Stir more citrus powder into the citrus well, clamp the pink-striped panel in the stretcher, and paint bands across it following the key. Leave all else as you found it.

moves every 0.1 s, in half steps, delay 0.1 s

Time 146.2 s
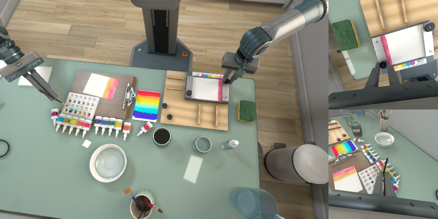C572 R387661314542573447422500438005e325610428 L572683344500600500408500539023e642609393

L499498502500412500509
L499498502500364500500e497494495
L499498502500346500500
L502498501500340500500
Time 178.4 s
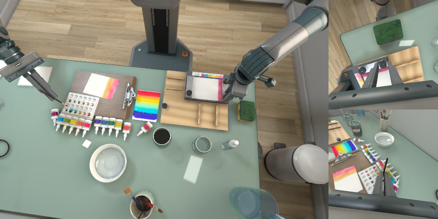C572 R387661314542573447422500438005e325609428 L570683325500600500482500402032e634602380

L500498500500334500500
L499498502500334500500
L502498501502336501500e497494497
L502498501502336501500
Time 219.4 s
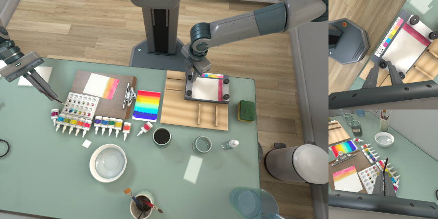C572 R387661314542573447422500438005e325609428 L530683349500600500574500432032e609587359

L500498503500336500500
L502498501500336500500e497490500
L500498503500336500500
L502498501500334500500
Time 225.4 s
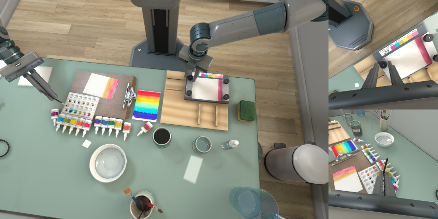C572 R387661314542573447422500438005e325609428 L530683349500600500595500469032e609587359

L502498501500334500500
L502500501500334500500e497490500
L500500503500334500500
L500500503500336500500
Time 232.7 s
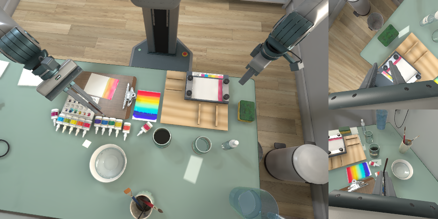C572 R447643293551577463442500419005e357594379 L589659333499600500440500420040e644595400

R676474443500478500500 L623462470500402497500
R675476445500478500500 L590470478500430497500
R675480445500482500500 L551482488500458497500
R667496445 L525488495
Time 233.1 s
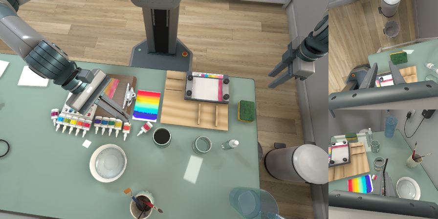C572 R470639286554578469450500413005e373593367 L607654329499600500483500401040e646596404

R652526451498494499500 L508494499
R623562461
R577604475
R539624488
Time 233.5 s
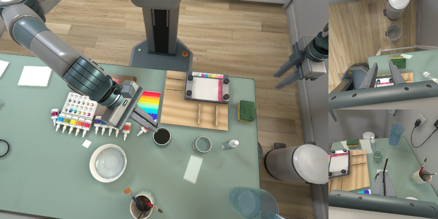C572 R496643277556578473455500410005e399597355 L610653328500600500492500400040e646596404

R511616496
R506590499
R514558499
R520532501e525514492
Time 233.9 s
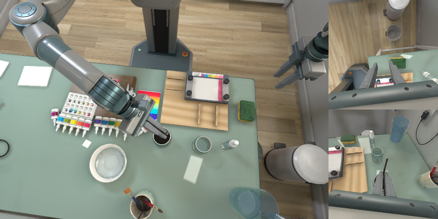C572 R499660276556578472455500411005e400606354 L610653328500600500491500400040e646596404

R514512514
R497502526
R474498525
R464498512
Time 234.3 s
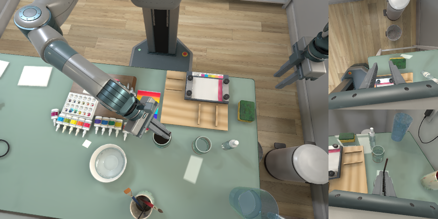C572 R502663277556578472455500411005e401605354 L610653328500600500491500400040e646596404

R465498492
R479500475
R501498467
R519498474
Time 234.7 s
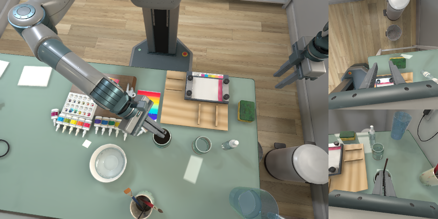C572 R497663276556578472455500411005e398606354 L610653328500600500491500400040e646596404

R530496491499500502500
R531496513
R519496531
R498498537
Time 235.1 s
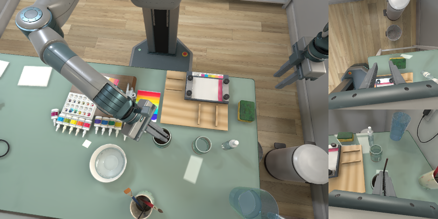C572 R501663274556578472455500411005e402606353 L610653328500600500491500400040e646596404

R476498529
R464498515
R465498492
R479498475
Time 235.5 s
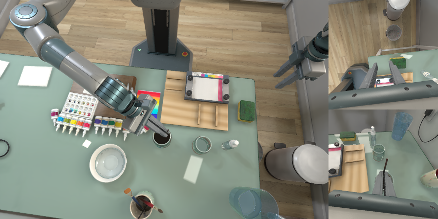C572 R498663278556578471455499411005e397605355 L610653328500600500491500400040e646596404

R500498469
R516498471
R515498481
hold
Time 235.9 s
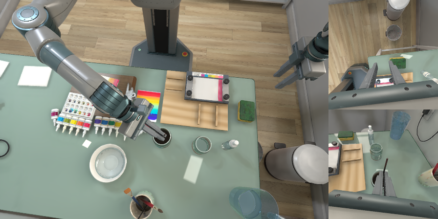C572 R498663274556578472455500411005e401607353 L610653328500600500491500400040e646596404

hold
hold
hold
hold
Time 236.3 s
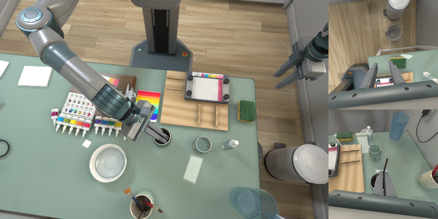C572 R499663273556578472455500411005e402607353 L610653328500600500491500400040e646596404

hold
hold
R496496502 L497496503
hold
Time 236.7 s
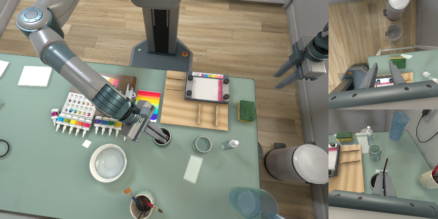C572 R499663273556578472455500411005e402607353 L610653328500600500491500400040e646596404

L496496502
hold
hold
hold
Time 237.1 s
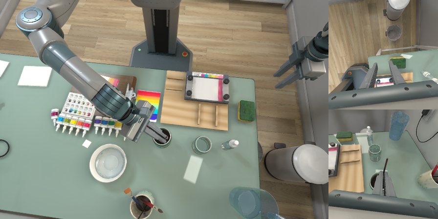C572 R499663273556578472455500411005e401607353 L610653328500600500491500400040e646596404

R511498512
R519498521
R518498535
R504496539
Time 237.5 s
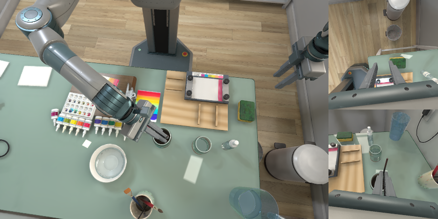C572 R500663274556578472455500411005e402606353 L610653328500600500491500400040e646596404

R482496534
R468496520
R466498498
R472498477
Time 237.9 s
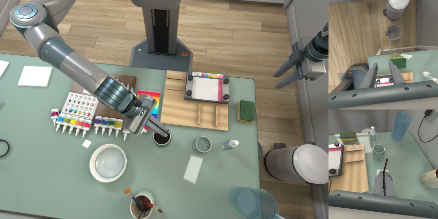C572 R498663278556578471455499411005e397605355 L610653328500600500491500400040e646596404

R494498469
R514498470
R529498487
R533498507
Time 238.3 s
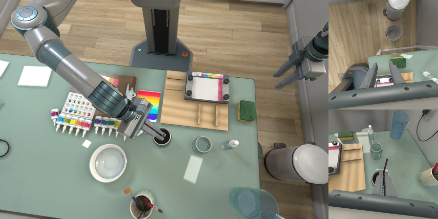C572 R497663275556578472455500410005e399607354 L610653328500600500491500400040e646596404

R522498526
R505496538
R482496532
R467496522
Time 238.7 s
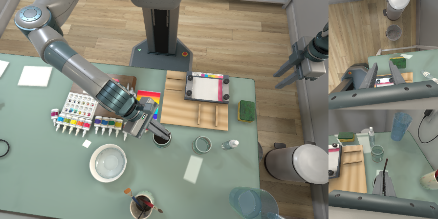C572 R501663277556578471455499411005e399606354 L610653328500600500491500400040e646596404

R464498499
R472498480
R494500469
R514498470
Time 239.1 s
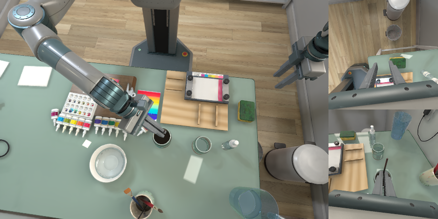C572 R496663277556578472455500411005e397607355 L610653328500600500491500400040e646596404

R530498486e540502489
R533494504e533490491
R524476512
R510452513
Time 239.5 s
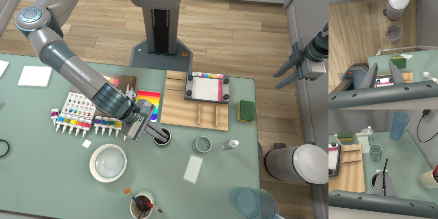C572 R500663274556578472455500411005e402606353 L610653328500600500491500400040e646596404

R497414510
R484384510
R462372518500504500500
R437382529500506500500
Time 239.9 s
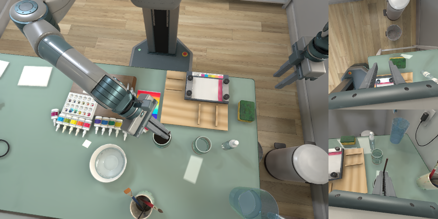C572 R501654275556578472455500411005e401600354 L610653328500600500491500400040e646596404

R404422548500512500500
R375464560501516498500
R355500570501520498500
R345516575500522497500e351490580
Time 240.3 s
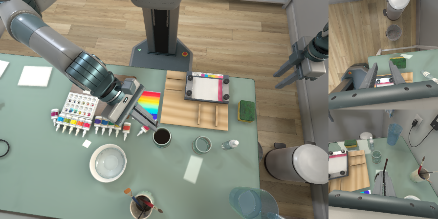C572 R486640282554578468449499414005e384591362 L610653328500600500491500400040e646596404

R342520575498522499500
R343524578498522499500
R343524578500522500500
R343524578500522497500
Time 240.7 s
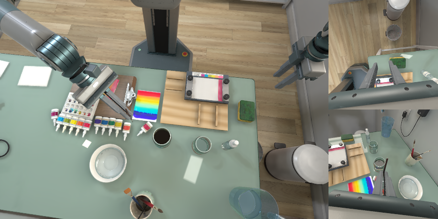C572 R466642291551577461441499420005e367590372 L610653328500600500491500400040e646596404

R340524578500522497500e381518617
R340524578500522497500
R340524578500522497500
R343524578500522497500
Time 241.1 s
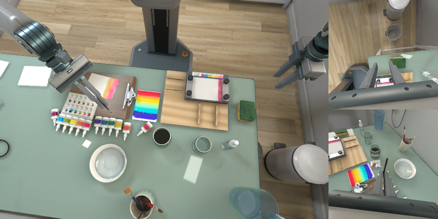C572 R439646303547576454431499428005e343593395 L610653328500600500491500400040e646596404

R355530572498520499500
R370538564498518499500e432538617
R396550551498512499500e448534597
R420560540498508499500
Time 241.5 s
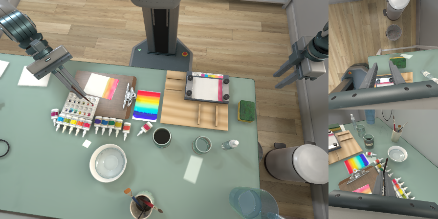C572 R419650313543575449424499435005e333598410 L610653328500600500491500400040e646596404

R442562530
R459556521
R474540515 L500498503
hold
